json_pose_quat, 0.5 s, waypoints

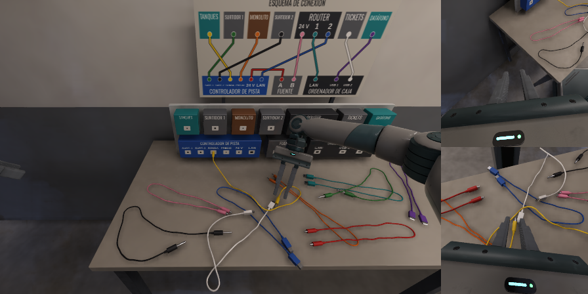R 588 -223 50, -51 27 -82, 48 88 0, 25. L 503 555 245, 47 -33 -82, -57 -82 0, 30. Base. Head 0 36. Camera 140 1 589, 81 0 -59, 0 -100 0
{"right": {"position": [0.588, -0.223, 0.050], "rotation": [0.295, -0.234, -0.924, -0.074], "gripper": 0.025}, "left": {"position": [0.503, 0.555, 0.245], "rotation": [0.091, 0.911, -0.282, 0.286], "gripper": 0.030}, "base": [0.000, 0.000, 0.000], "head": [-0.002, 0.628]}

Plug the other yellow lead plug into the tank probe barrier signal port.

{"right": {"position": [0.592, -0.222, 0.015], "rotation": [0.292, -0.234, -0.924, -0.074]}, "left": {"position": [0.502, 0.555, 0.245]}}
